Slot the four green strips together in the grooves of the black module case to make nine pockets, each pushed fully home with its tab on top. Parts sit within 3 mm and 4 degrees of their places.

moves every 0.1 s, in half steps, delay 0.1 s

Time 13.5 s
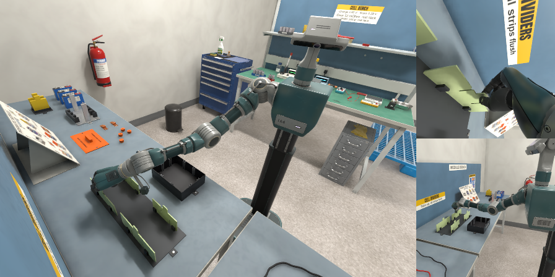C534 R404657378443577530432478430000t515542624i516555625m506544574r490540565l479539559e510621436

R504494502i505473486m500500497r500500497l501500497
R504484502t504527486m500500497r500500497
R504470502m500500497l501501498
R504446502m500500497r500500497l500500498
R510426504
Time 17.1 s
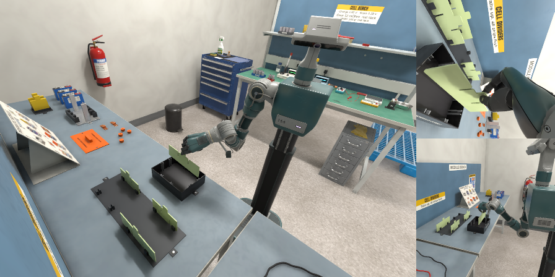C534 R484638421440572533434478428000t515543624i517554625m506545562r490543556l478542551e554658481

R504504506498500502500
R504508510498500502500
R504508512498498504500
R504510510
R502512504
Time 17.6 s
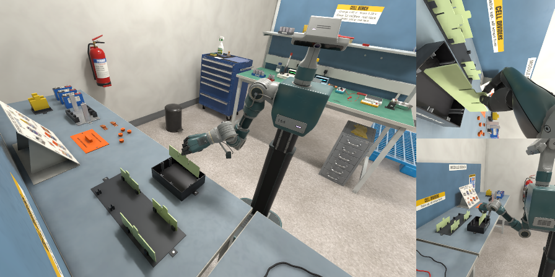C534 R484640423438571532435476428000t515543624i517554625m506545562r490543556l478542551e556658487

R502512500
R502512500
R504512502
R504510502
R504506500
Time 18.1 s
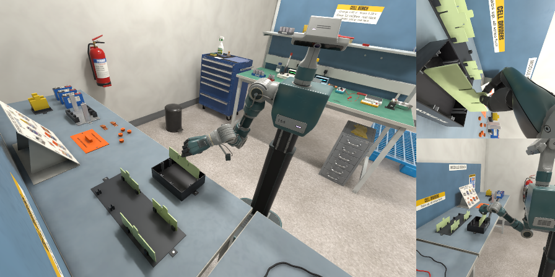C534 R484643423438571532435476428000t515543624i517554625m506545562r490543556l478542551e558658489

R504504498
R504504498
hold
hold
R504498500
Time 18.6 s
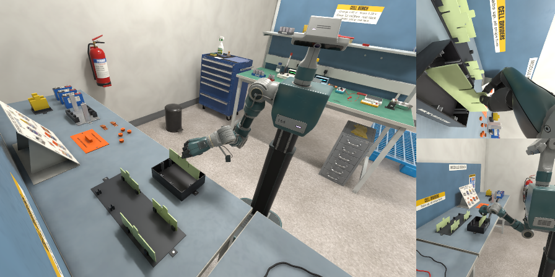C534 R484645423438571532435475428000t515543624i517554625m506545562r490543556l478542551e559658489

hold
R504498500
hold
R504500500498500498500
R502504502496500496500
R500506504496500496500
R500508504498500496500
R500510504498500496500
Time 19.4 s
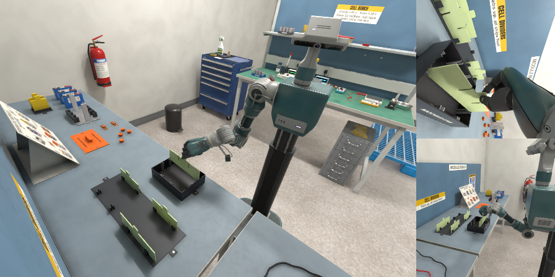C534 R484646423440574530434476429000t515543624i517554625m506545562r490543556l478542551e559658489

R498512504496500496500
R500516502
R502522502
R502526502
R502528500t507527487
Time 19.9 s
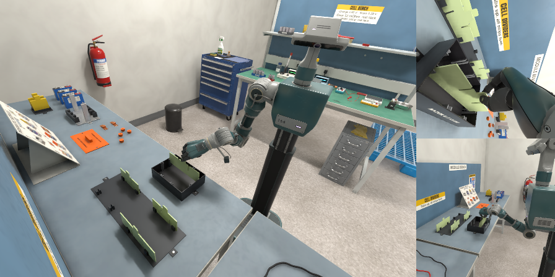C534 R484652424441576529434476429000t515543624i517554625m506545562r490543556l478542551e562658492

R502526500
R504522500
R504518500
R502512500
R502506500
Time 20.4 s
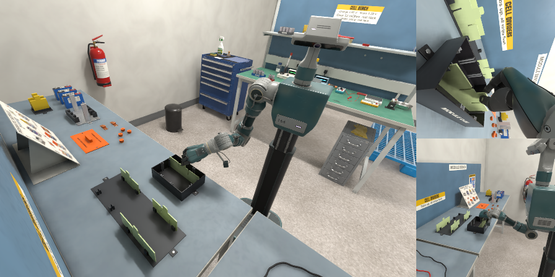C534 R483657424441575529434476429000t515543624i517554625m506545562r490543556l478542551e564658494

hold
R504502502500500498500
hold
R502502500
Rt503514495i502485494
R502500500t500499500i500499500
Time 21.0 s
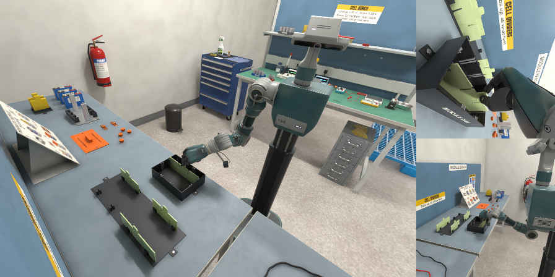C534 R484657424442576529434476429000t515543624i516555625m506545562r490543556l478542551e564658494

R502498500i500501500
Rt500499500i500501500
Rt501499500i500502500
Rt501498500i500502500
R502492500t501489499i499509499m500499504r500499504l501498502
R502484500t500487500i499511500l500499503
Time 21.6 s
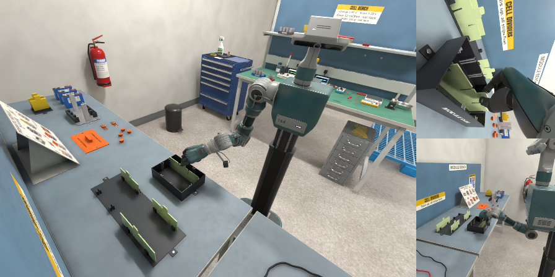C534 R484657424442576529434476429000t515539624i516558626m506545563r490543556l478542551e564658493

R502466496t500490500i499507500m500499508r501497504l501498505
R500446486498500498500r500499505
R495444460496500496500r500499505e451502443
R487460428496500496500i500499500m500500502r500500504l500500502e425496431
R482478406496500494500m500500502e428492417
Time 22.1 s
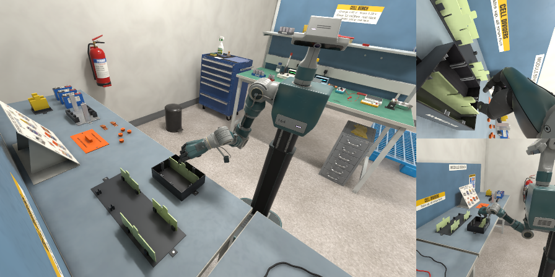C534 R483647418443577527433476430013t515528624i515567625m506543571r490540564l479539556e553658482

R480490398496502494500m500500502r500500502l500500502e446488407
R484496394496500494500m500500502e444480417
R484498396496500494500e451476421
R482498398494500494500l501500501e453472425
R482498398494500492500e455468427
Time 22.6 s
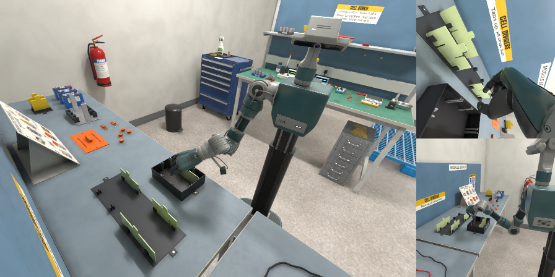C534 R477645390448581526431478431012t515527624i515566625m507543574r490540566l478539559e539653460

R482500398494498494500e453462433
R482502398494498494500e459458435
R486512412494500494500e467462445
R491522432e471470465
R495524460496498498500e484482482
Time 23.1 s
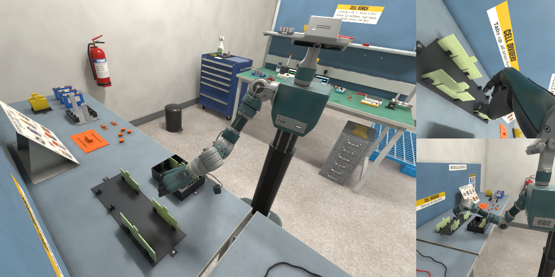C534 R472647365453585522430479432012t515527624i515566625m507543574r490540566l479539559e529643444

R498512484e494492494
hold
hold
R508510500t500502500i500497500
R510522500t500504500i500495500
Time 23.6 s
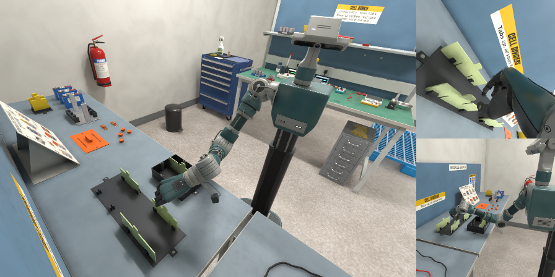C534 R471650361453586521430478432012t515528624i515566625m507543574r490540566l479539559e529643444

R510528500502500500500t500504500i500495500
R508526502t500504500i501495500
R504518500t500503500i501495500
R502510500t500503500i501495500
R502504500t500504500i500495500
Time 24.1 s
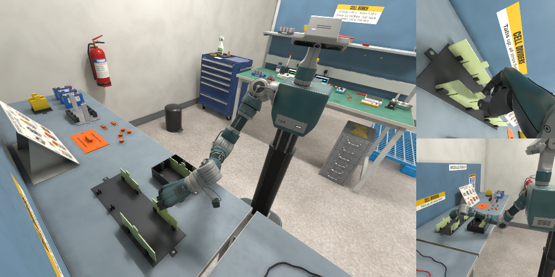C534 R472656361453586521430479432003t515533624i516559626m507543574r490540566l479539559e530644445

Ri500495500
Rt499504500i500495500
Rt499504500i500496499
Rt500504500
Rt501505498i501493498r500500499
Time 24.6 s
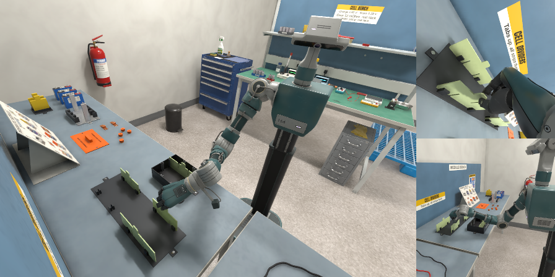C534 R472657361453586521430479432000t515537625i516553626m506543574r490540566l479539559e531644445

Rt502516494i503482493m500500498r500500497l500500498
R504496502t503525488i506472486m500500497
R504486502t503527487i504471484m500500497r500500497l501500497
R502474502500498500500t503528487i503471484m500500497r500500497
R502450502500492502500m500500497r500500497l501500498
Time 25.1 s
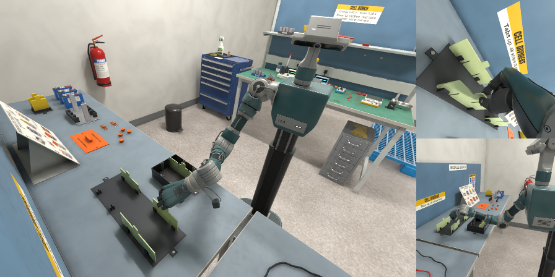C534 R473655361453586521430479431000t515539624i517550625m506543571r490540563l479539557e530644445

R504434506500486502500i505472485m500500497r500500497l500500498
R506434512500476502500m500500497r500500497l500500498
R508444522500468500500
R511454530500462500500t506527487m500500497r500501497l500501498
R511460536500462502500
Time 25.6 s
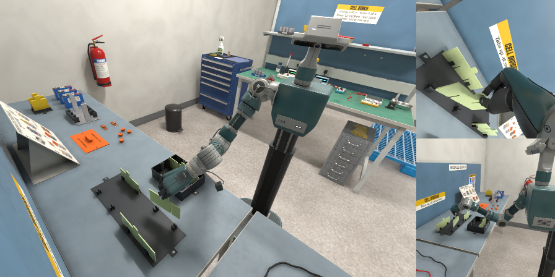C534 R473640364449585511446478419000t514539624i517551625m507543566r490540559l479540554e524643452

R513470542500462502500
R513476546500462502500m500501498r500501499l500501499
R515482550498462502500
R515486552498462500500
R515490554500462500500m500501499r499501499l500501499
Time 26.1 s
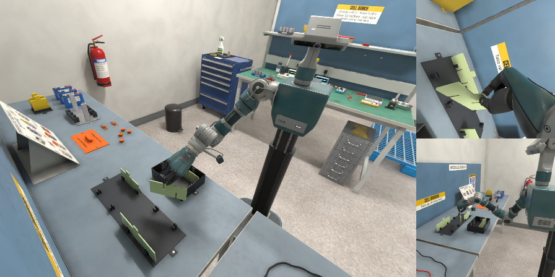C534 R476634375446584492479477405000t514540624i517551625m507544563r490541557l478541552e517641473

R513494552500462502500
R513498552500462502500
R515500552500462500500
R515498554500462500500
R513498554500464502500
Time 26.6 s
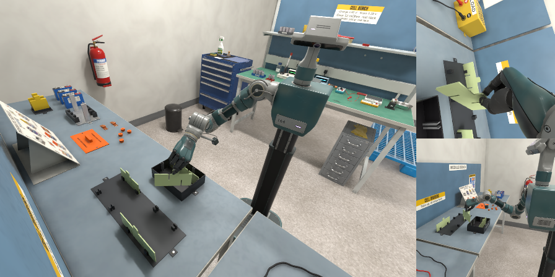C534 R480633388451583473513477404000t514540624i517551625m507545562r490542556l478542551e513633498

R513498552500464502500
R515500552500462502500
R513500552500462502500e505462562
R513502552500462500500e511476546
R513504550502462500500e515488536
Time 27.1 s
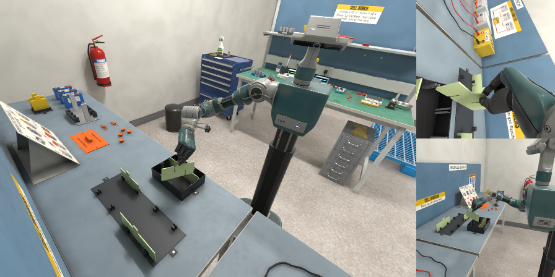C534 R483633402461582458546477414000t514540624i517551625m507545562r490542556l478542551e513622516

R515506550500462502500
R515514546500466502500t507528487r500501500
R513520540500472500500
R508514524500484500500
hold
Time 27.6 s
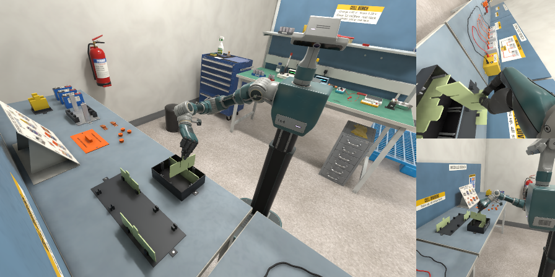C534 R486636413474581447569477431000t515539624i517551625m507545562r490543556l478542551e518623521

hold
R504498500502500500500
hold
R502500500
R502506498
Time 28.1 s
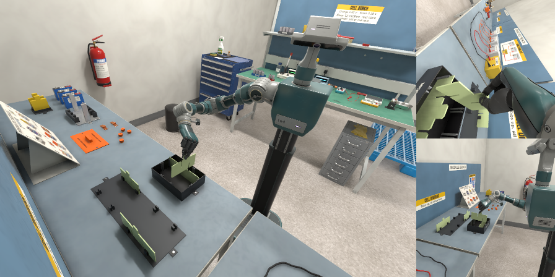C534 R487636413475581448570478432000t515539624i517551625m507545562r490543556l478542551e518623521

R502514496502502500500
R504516496
R504516500
R504514500
R502514500
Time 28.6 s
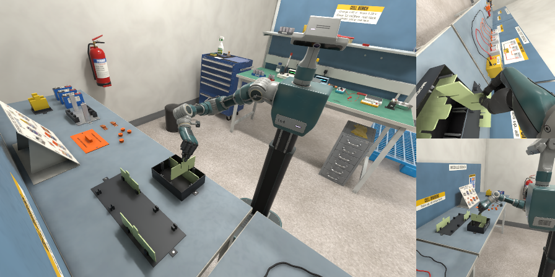C534 R486640413474582449569478431000t515539624i517551625m507545562r490543556l478542551e518624520

R502512500
R504512502
R504510502500500502500
R504508502
hold
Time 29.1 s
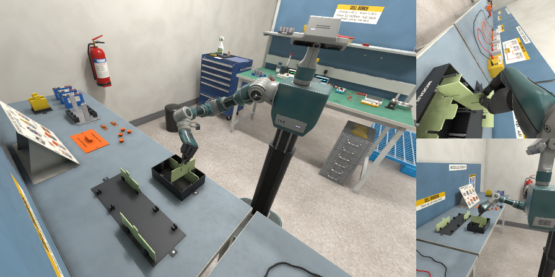C534 R486644413474582449569479431000t515539624i517551625m507545562r490543556l478542551e520625520

hold
hold
R502498500t508528486i506472485
R502500500500500498500
R502502498
